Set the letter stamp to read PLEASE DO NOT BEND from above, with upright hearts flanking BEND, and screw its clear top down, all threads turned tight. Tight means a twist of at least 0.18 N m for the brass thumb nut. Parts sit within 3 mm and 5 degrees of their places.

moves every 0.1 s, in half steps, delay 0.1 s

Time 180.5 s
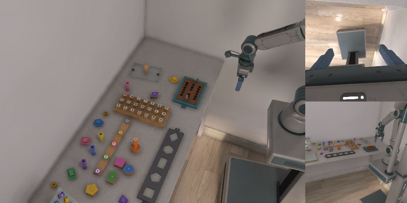C548 R619792546500600500523500597110e682682510

hold
B503500504
B513500513
B526501526
B538501540
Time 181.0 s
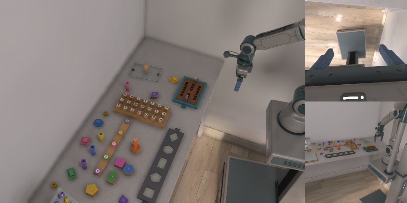C548 R613791544499600500520500598110e676682511

B548502550
R499500498 B557503557
B563504564
B566504566
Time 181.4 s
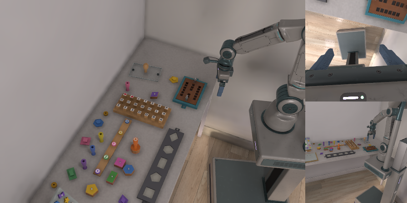C548 R585792532499600500504500600110e653682510

R499500498 B566504566
B563504563
B558503559
B551503550
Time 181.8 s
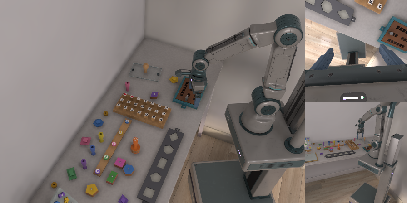C548 R554792513500600500485500599110e626682504

B542502541
B530501530
B517501516
R503498503
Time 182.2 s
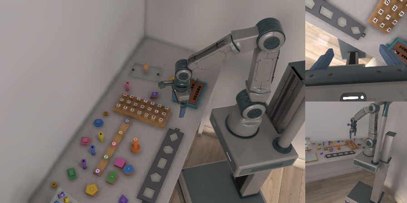C548 R540792501500600500475500597110e612682499

hold
hold
hold
hold
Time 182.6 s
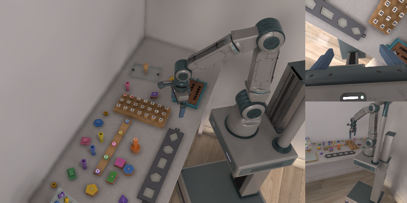C548 R540792502500600500475500597110e612682499

R499508509500504500460 B500500500
R498520520500508500460
R493538542500516500460
R489554558500522500460
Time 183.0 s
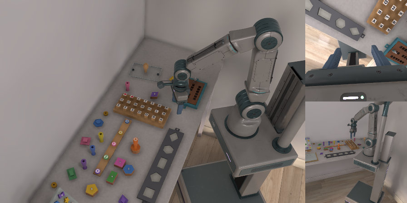C548 R540796506500600500481500598070e609683499

R489568574500528500460
R488576581500530500487
R487578583500532500500
R485578584500534500500
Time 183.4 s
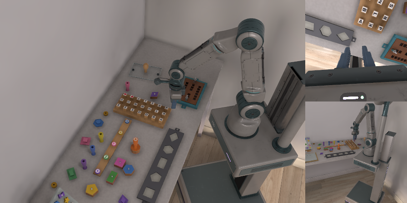C548 R537811523500600499503501600028e592687503

R486582581503534501500
R489584578503532501500
R492582564500528500500
R494576548500526500500
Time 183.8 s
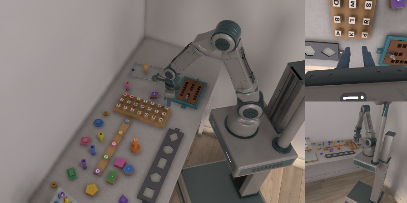C548 R535829539500600499526500596028e573696512

R496558528501520502500
R498536512501512502500
R499516503
hold
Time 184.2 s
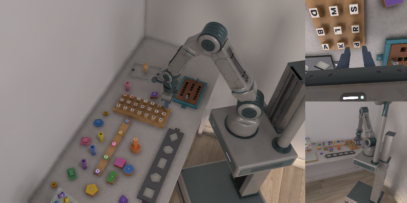C548 R534838542500600500536500593028e566701517

hold
hold
R500508500
R500518500500502500500
R501528502
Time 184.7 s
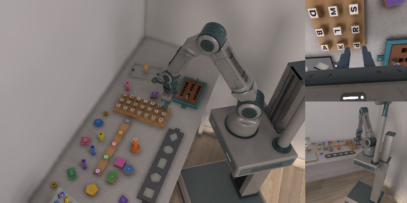C548 R534839542500600500536500593028e565703517

R501532502
R501528502
R500520500
R500510500
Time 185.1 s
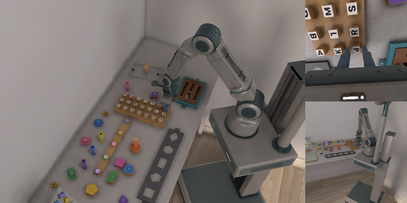C548 R534846543500600500537500593028e562706520

hold
hold
R500500500500500500472
hold
hold
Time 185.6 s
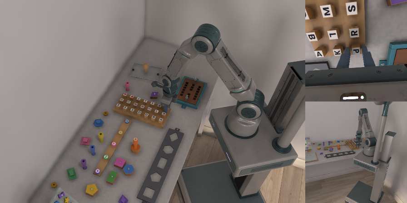C548 R534846543500600500537500593018e561706521

hold
R500498500
R500488500
R500472500
R501446502502488499500
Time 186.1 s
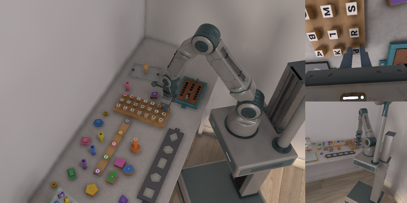C548 R534843543500600500537500593018e563705519

R505430507502476499500
R523436530499466498500
R541456557499462498500
R550478575500462500500
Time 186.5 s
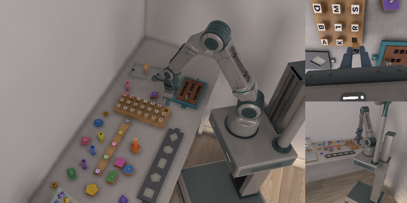C548 R537831547500600500519500598018e574697519

R555492575500460500500
R555500577500460500500
R555504577500460500500
R551514572500462500500
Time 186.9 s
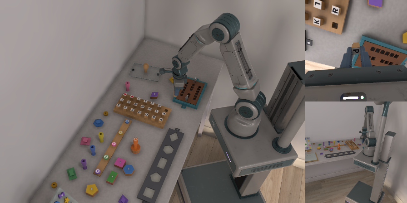C548 R549830563500600500490500599018e581697530

R545524562500466500500
R527528539500474500500
R511528517500476500500
R502516504502446499500
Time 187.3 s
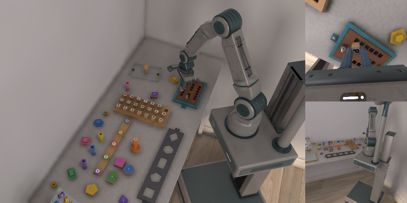C548 R556834574500600500468500595018e583700540

R500506500502410499500
R502500499500390500500
R502500499498394501500
R500500500500432500500
